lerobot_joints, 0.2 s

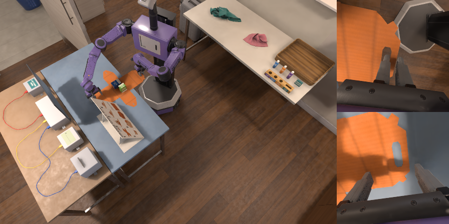R joints 93 20 62 42 87 92 -77, 659 -236 26, -5 1 -100, 93 -36 -5, 94. L joints 95 9 71 123 58 85 -21, 253 -38 8, 0 0 -100, -93 36 0, 17. Torso joints 696. Base. Camera 1169 717 1574, -39 -20 -90, -48 88 1
{"right_j1.pos": 93.2, "right_j2.pos": 19.5, "right_j3.pos": 61.9, "right_j4.pos": 42.3, "right_j5.pos": 87.0, "right_j6.pos": 91.7, "right_j7.pos": -77.5, "right_grip.pos": 100, "left_j1.pos": 94.5, "left_j2.pos": 8.5, "left_j3.pos": 70.5, "left_j4.pos": 123.4, "left_j5.pos": 58.3, "left_j6.pos": 85.5, "left_j7.pos": -20.6, "left_grip.pos": 18, "t1.pos": 695.8, "forward.pos": 0.0, "left.pos": 0.0, "turn_left.pos": 0.0}

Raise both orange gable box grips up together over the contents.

{"right_j1.pos": 91.2, "right_j2.pos": 18.6, "right_j3.pos": 62.1, "right_j4.pos": 40.5, "right_j5.pos": 87.1, "right_j6.pos": 90.3, "right_j7.pos": -77.5, "right_grip.pos": 100, "left_j1.pos": 93.6, "left_j2.pos": 8.2, "left_j3.pos": 69.4, "left_j4.pos": 122.9, "left_j5.pos": 57.2, "left_j6.pos": 84.6, "left_j7.pos": -20.1, "left_grip.pos": 18, "t1.pos": 695.8, "forward.pos": 0.0, "left.pos": 0.0, "turn_left.pos": 0.0}
